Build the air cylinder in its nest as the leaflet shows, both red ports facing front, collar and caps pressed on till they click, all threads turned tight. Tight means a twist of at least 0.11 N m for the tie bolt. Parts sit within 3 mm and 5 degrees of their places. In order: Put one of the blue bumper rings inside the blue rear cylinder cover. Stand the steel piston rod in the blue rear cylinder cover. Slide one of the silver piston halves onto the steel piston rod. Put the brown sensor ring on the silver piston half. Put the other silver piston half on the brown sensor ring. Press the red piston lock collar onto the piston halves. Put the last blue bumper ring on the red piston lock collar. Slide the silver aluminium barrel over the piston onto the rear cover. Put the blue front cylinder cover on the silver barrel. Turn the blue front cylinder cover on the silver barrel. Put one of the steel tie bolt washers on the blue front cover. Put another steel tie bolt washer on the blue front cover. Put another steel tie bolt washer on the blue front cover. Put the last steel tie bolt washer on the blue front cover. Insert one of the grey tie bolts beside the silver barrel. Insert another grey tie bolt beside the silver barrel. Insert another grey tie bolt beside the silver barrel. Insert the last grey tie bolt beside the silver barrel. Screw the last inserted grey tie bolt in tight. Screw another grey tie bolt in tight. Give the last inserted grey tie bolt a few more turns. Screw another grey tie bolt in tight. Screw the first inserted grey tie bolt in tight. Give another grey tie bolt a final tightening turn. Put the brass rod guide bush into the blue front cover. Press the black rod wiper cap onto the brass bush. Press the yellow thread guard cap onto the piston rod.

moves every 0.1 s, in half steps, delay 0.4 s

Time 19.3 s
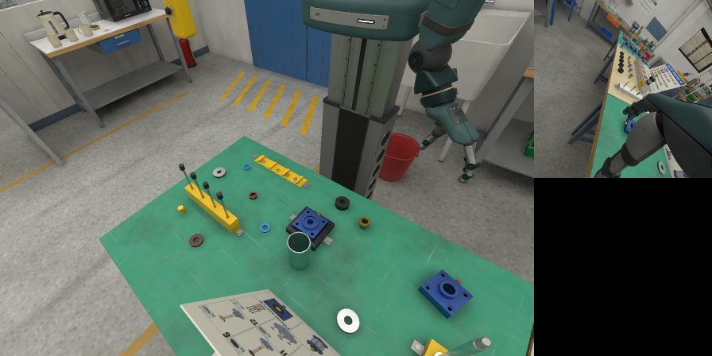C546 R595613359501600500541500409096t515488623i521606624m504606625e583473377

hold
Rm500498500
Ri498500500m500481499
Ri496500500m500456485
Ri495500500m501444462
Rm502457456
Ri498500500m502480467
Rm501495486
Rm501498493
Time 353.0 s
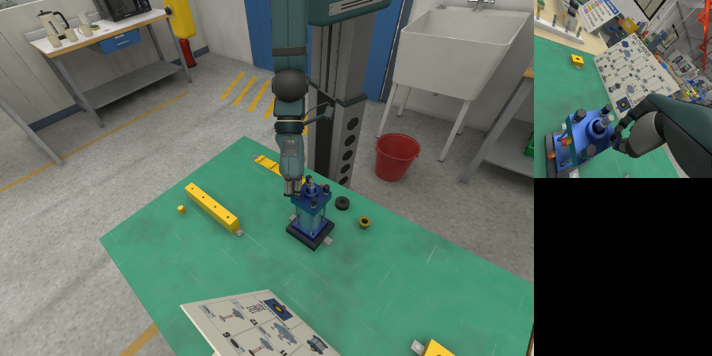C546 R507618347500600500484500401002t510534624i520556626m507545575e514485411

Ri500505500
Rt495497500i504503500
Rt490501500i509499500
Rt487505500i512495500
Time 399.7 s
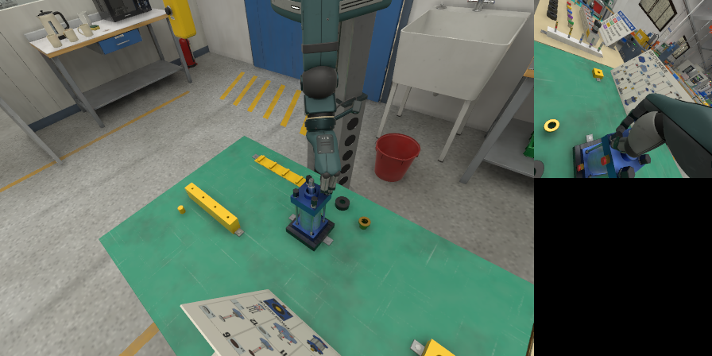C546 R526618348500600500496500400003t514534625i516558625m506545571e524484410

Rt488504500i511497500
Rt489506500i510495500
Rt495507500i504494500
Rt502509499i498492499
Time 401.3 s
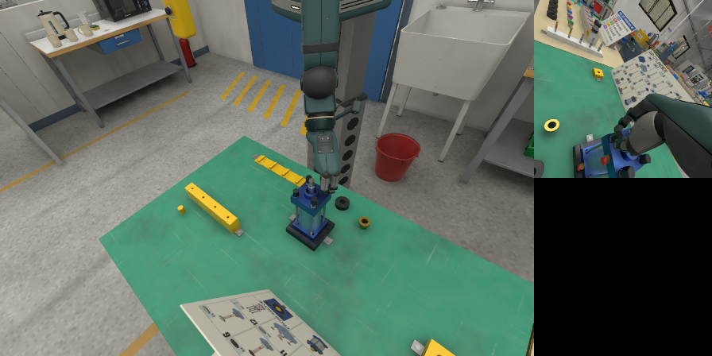C546 R526618348500600500496500400000t509535625i520557625m506545571e524484410

Rt502496500i499505500
Rt499497500i501504500
Rt494498500i506502500
Rt489502500i510498500
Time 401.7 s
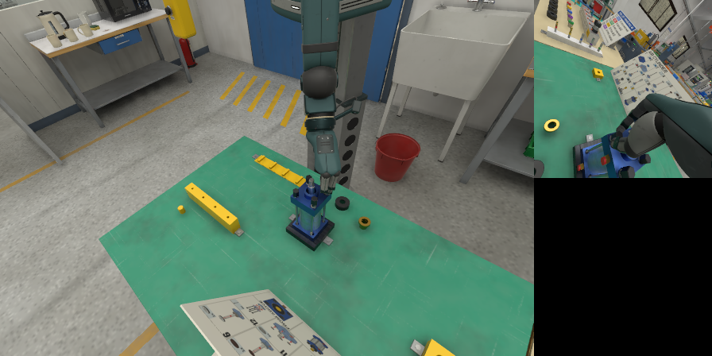C546 R526618348500600500496500400003t515534624i516559626m506545571e524484410

Rt488505500i511495500
Rt492507500i507494500
Rt500508500i501493499
Rt506510499i496491498
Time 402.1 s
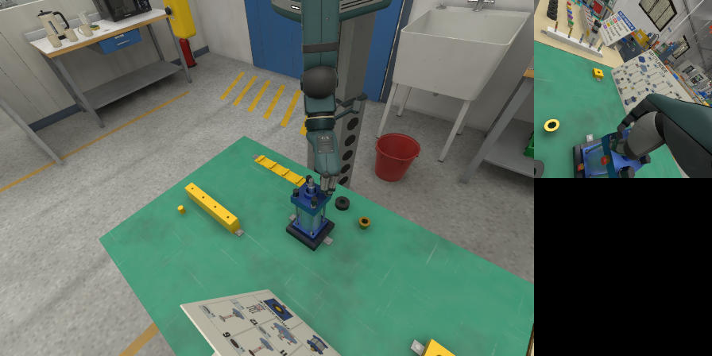C546 R526618348500600500496500400009t514530625i517563626m506545571e524484410

Rt508510498i495490497
Rt508506499i496494498
R500500500t508505499i497495498
Rt508505499i496495498
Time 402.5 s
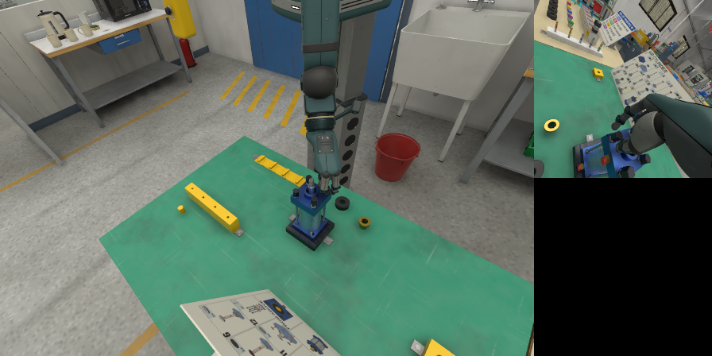C546 R526618348500600500496500400000t504536625i527557626m506545571e524484410

Rt509506498
Rt509506498i496494498
Rt509507497i496494497
Rt509508497i496493497
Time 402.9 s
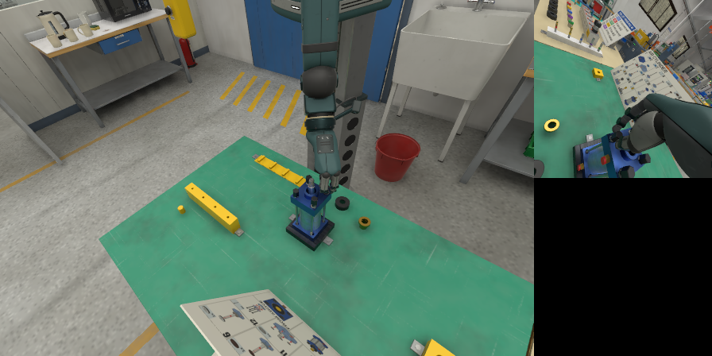C546 R526618348500600500496500400000t506537625i524554625m506545571e524484410

Rt508509497
Rt507510497
Rt503499500i499502500
Rt502496500i499505500
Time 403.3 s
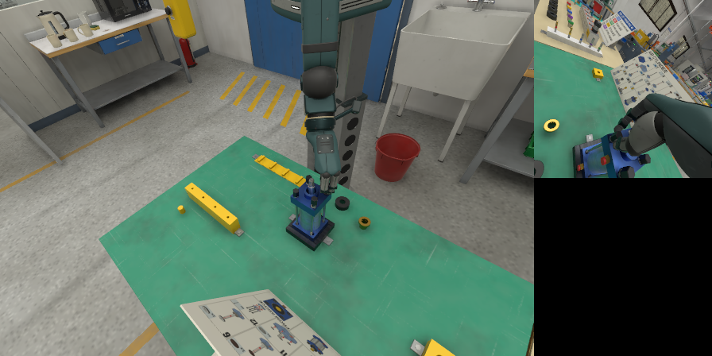C546 R526618348500600500496500400001t510535625i520557626m506545571e524484410

Rt501496500
Rt496497500i503503500
Rt491501500i509500500
Rt488504500i512496500
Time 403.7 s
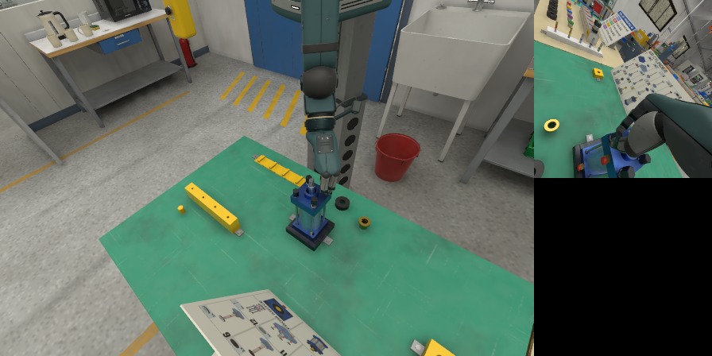C546 R526618348500600500496500400003t515534625i516558626m506545571e524484410

Rt490507500i509494500
Rt496507499i503493499
Rt503509499i497491498
Rt508510499i495490498
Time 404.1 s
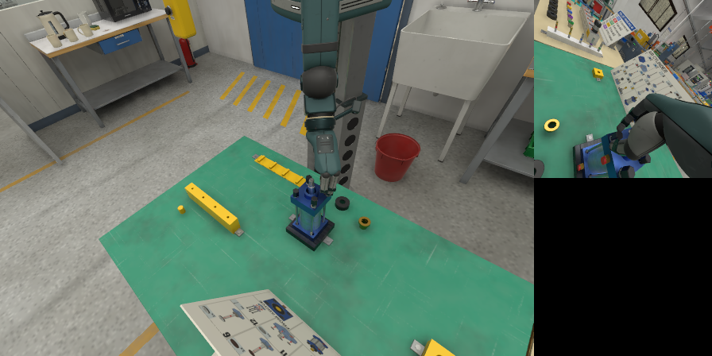C546 R526618348500600500496500400009t512530625i519563626m506545571e524484410

Rt509506500i496494499
hold
Rt508505499i497495498
Rt508505498i496495497
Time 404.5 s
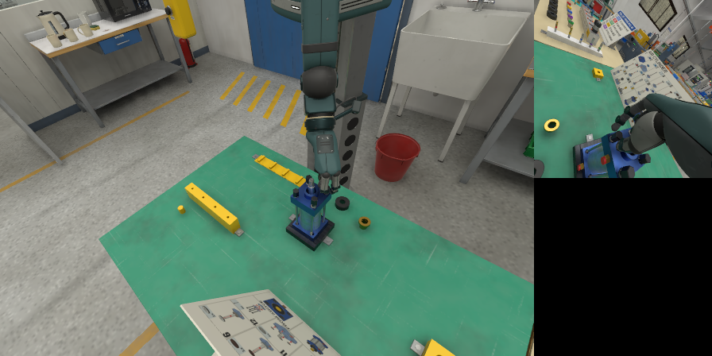C546 R526618348500600500496500400000t503537624i527556625m506545571e524484410

Rt509506498i496495497
Rt509507498i495494497
Rt509508497
Rt509508497i497493497
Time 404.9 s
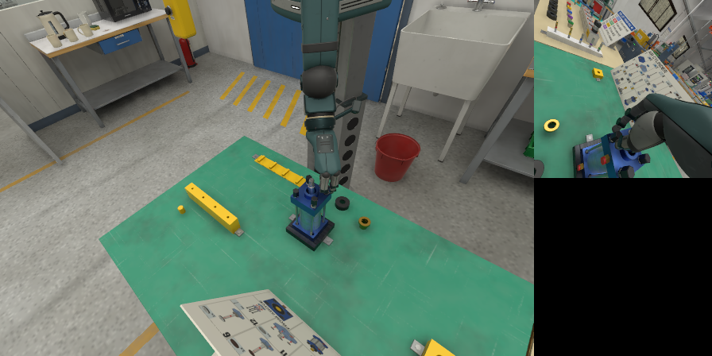C546 R526618348500600500496500400000t507538625i524554626m506545571e524484410

Rt508509497
Rt504500500i498501500
Rt503497500i499504500
Rt502495500i499505500
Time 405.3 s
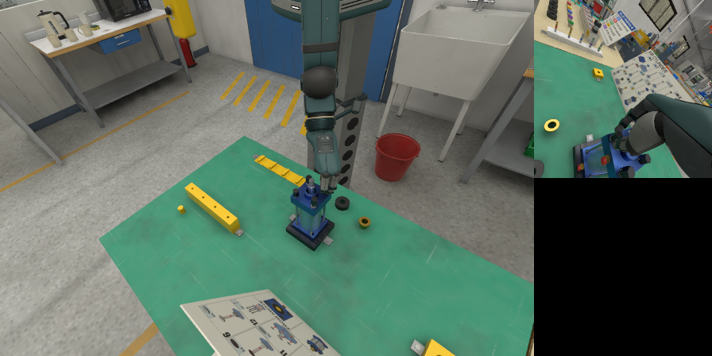C546 R526618348500600500496500400001t510535625i519557626m506545571e524484410

Rt498496500i502503500
Rt492499500i506501500
Rt488503500i511497500
Rt489506500i511495500
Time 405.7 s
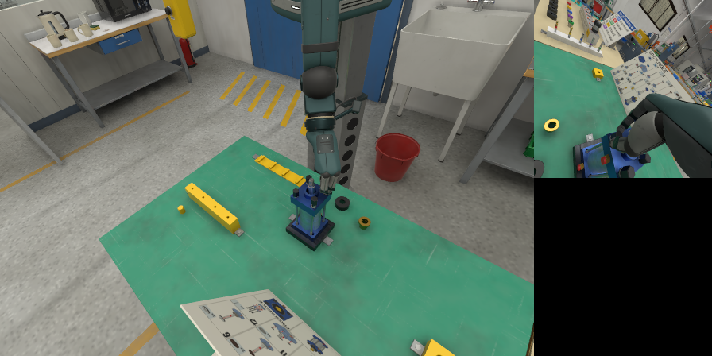C546 R526618348500600500496500400004t515533625i516559626m506545571e524484410

Rt494507499i506494499
Rt501509499i499492499
Rt506510499i495490498
Rt508509499i495491498
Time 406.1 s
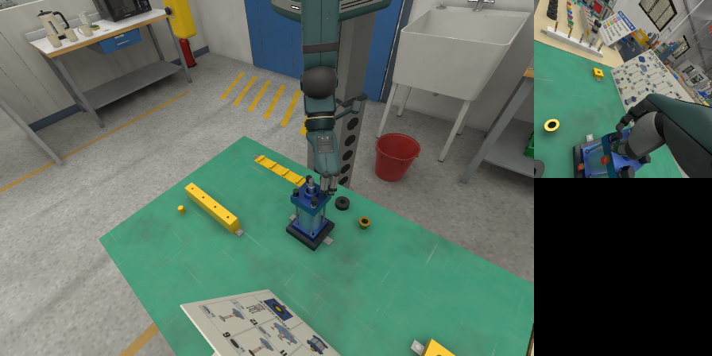C546 R526618348500600500496500400008t509530625i521562626m506545571e524484410

Rt508505499i497495498
Rt508505499i497495498
Rt509505499i497495498
Rt509506498i496495497
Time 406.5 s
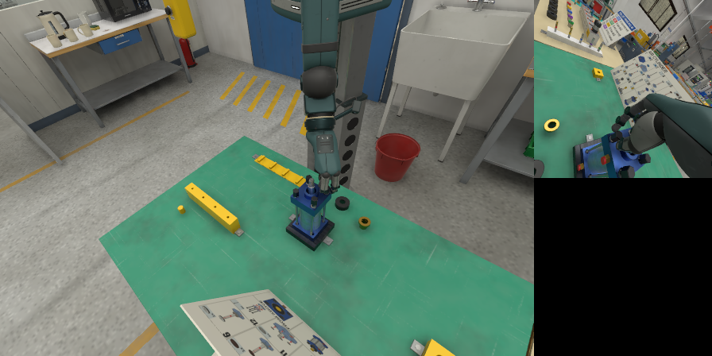C546 R526618348500600500496500400000t505538624i526554625m506545571e524484410

Rt509506498i496494497
Rt509507497i496494497
Rt509508497i496493497
hold
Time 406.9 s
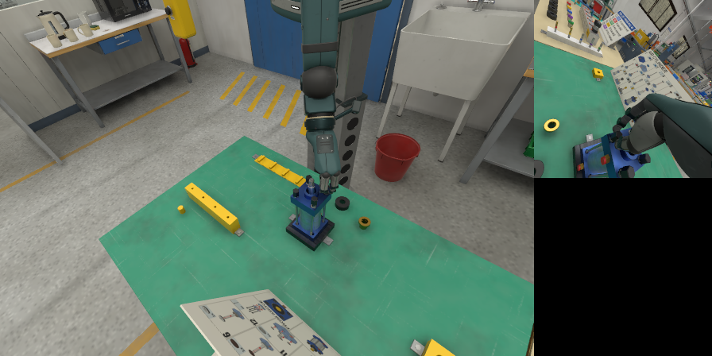C546 R526618348500600500496500400000t507537625i523555626m506545571e524484410

hold
Rt503498500i499502500
Rt502495500i499505500
Rt500496500i500505500
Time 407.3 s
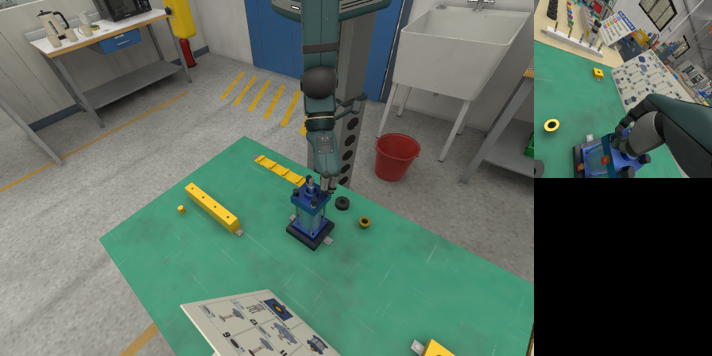C546 R526618348500600500496500400002t512534624i518558625m506545571e524484410

Rt495498500i505503500
Rt490502500i510499500
Rt487505500i511495500
Rt491506500i508494500
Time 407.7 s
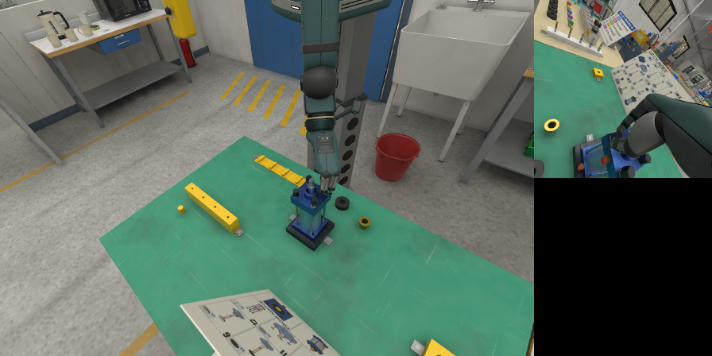C546 R526618348500600500496500400005t516532625i516560625m506545571e524484410

Rt498507499i502493499
Rt505509499i497491498
Rt508510499i495490498
Rt508506500i496494499
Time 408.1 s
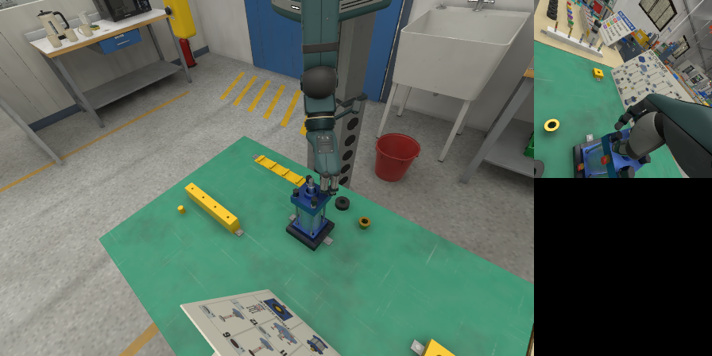C546 R526618348500600500496500400006t507532625i524561625m506545571e524484410

hold
Rt508505499i496495498
R500502500t509505498i496495497
Rt509506498i495495497
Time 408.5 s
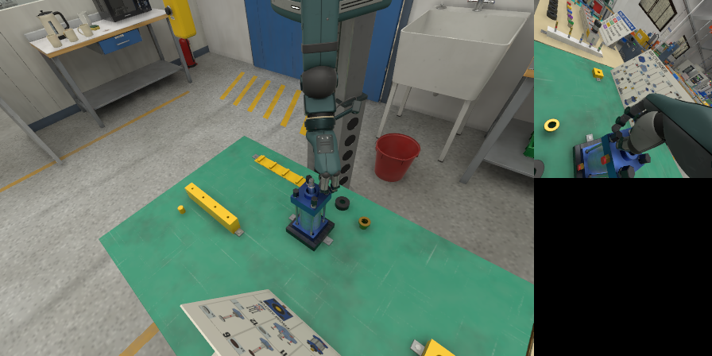C546 R526618348500600500496500400000t506538624i525554625m506545571e524484410

Rt509507497
Rt509508497i496493497
Rt509509497
hold
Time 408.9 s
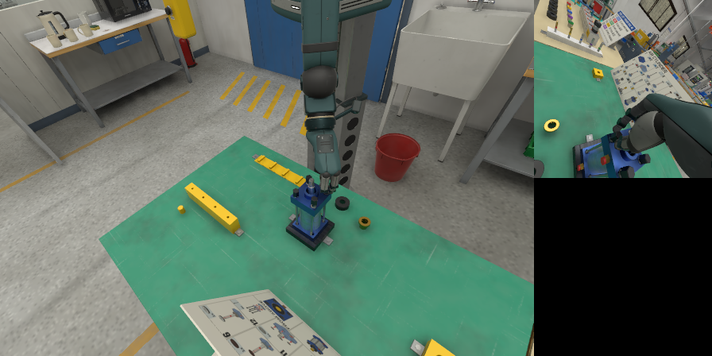C546 R526618348500600500496500400000t507536625i522555626m506545571e524484410

Rt504499500i499502500
Rt502496500i499505500
Rt501496500
Rt497497500i503503500
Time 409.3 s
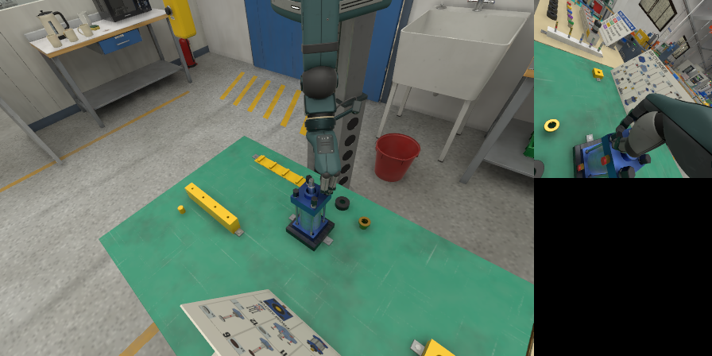C546 R526618348500600500496500400002t513534625i516558625m506545571e524484410

Rt492500500i508500500
Rt488504500i511497500
Rt489506500i510495500
Rt495507500i504494500
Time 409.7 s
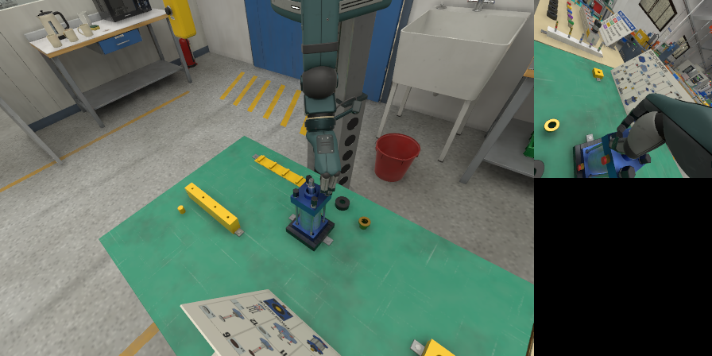C546 R526618348500600500496500400007t516531625i515561625m506545571e524484410

Rt502509499i498492499
Rt507510499i495490498
Rt509506499
Rt508505499i497495498
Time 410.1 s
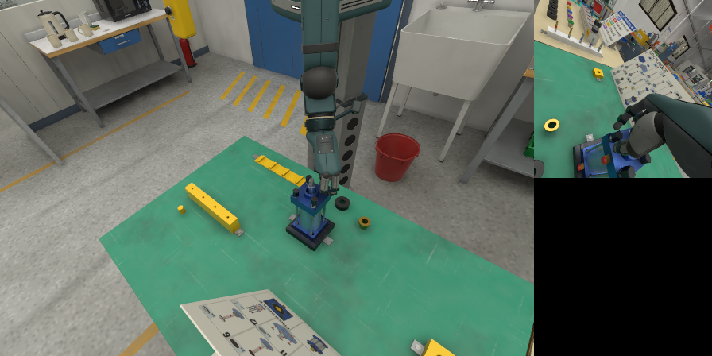C546 R526618348500600500496500400005t505533625i526560626m506545571e524484410

Rt508505499i497495498
Rt508506498i496495497
Rt508506498
Rt509507497i496494497
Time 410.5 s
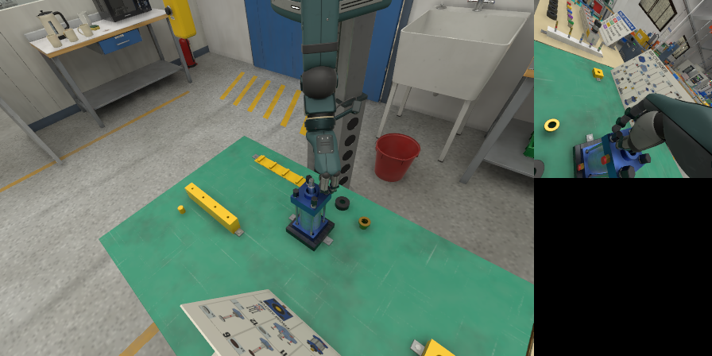C546 R526618348500600500496500400000t506538625i525554626m506545571e524484410

Rt509508497i496493497
Rt509508497
hold
Rt504500500i498501500
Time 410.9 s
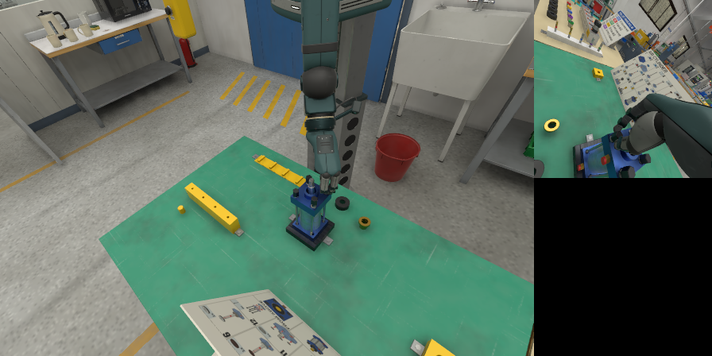C546 R526618348500600500496500400000t508536625i522556625m506545571e524484410

Rt503498500i499503500
Rt503496500i499505500
Rt500497500i501504500
Rt494498500i506502500
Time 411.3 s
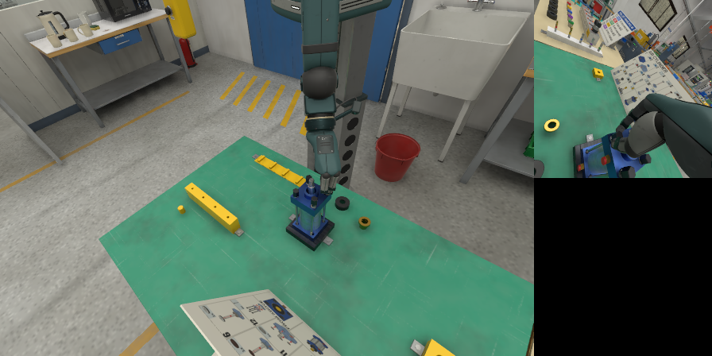C546 R526618348500600500496500400002t514534624i517558625m506545571e524484410

Rt489502500i510498500
Rt487505500i511495500
Rt492507500i507494500
Rt499508499i500493499
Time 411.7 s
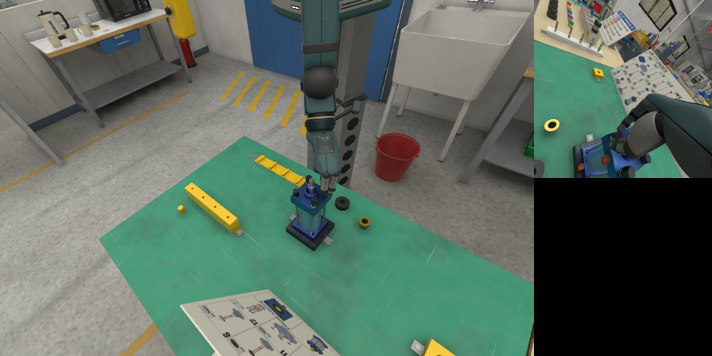C546 R526618348500600500496500400008t517531624i516562625m506545571e524484410

Rt506510499i496491498
Rt508510499i495490498
Rt508506500i496494499
Rt508505499i497495498
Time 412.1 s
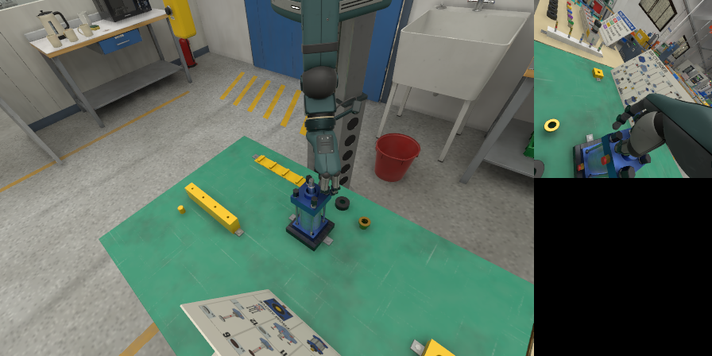C546 R526618348500600500496500400003t504534625i528559626m506545571e524484410

Rt509505498i497495497
Rt509506498i497495497
Rt509506498i496495497
Rt509507498i495494498
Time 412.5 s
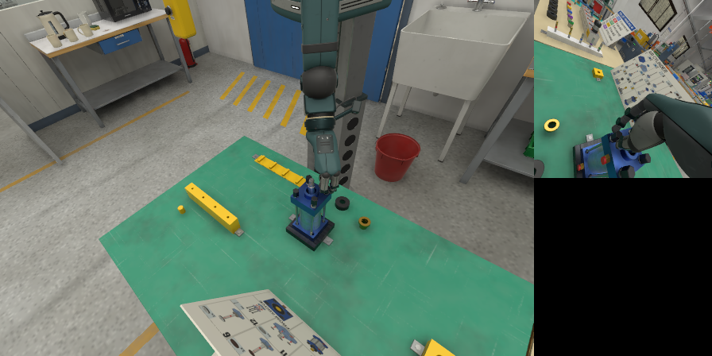C546 R526618348500600500496500400000t505538625i525554626m506545571e524484410

Rt509508497i496493497
hold
Rt507509497i499492497
Rt503499500i498502500
